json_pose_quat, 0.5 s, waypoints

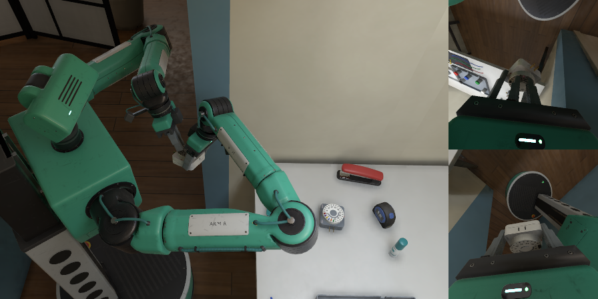R 347 -113 199, -31 12 -94, -90 -35 25, 74. L 324 -66 234, 11 -43 -90, 58 76 -29, 14. Camera 32 -734 1214, 33 48 -82, 82 -57 -1
{"right": {"position": [0.347, -0.113, 0.199], "rotation": [0.041, 0.806, -0.567, -0.164], "gripper": 0.074}, "left": {"position": [0.324, -0.066, 0.234], "rotation": [0.117, 0.286, 0.931, -0.193], "gripper": 0.014}}

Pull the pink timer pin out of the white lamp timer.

{"right": {"gripper": 0.064}, "left": {"position": [0.324, -0.067, 0.232], "gripper": 0.000}}
